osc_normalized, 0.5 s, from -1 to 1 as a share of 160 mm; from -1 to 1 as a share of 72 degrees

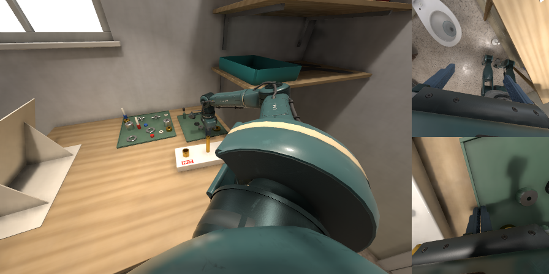R 365 -616 838, 0 0 -100, 75 -66 0, 5. L 307 281 1163, 0 0 -100, 0 -100 0, 110. Base. Head -61 38. Camera 72 -75 1305, 39 -69 -61, -87 -49 0

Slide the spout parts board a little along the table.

[-0.053, 0.054, 0.000, 0.000, 0.000, 0.000, 1.00, 0.000, 0.000, 0.000, 0.000, 0.000, 0.000, -1.00, 0.000, 0.000, 0.000, 0.000, 0.000]
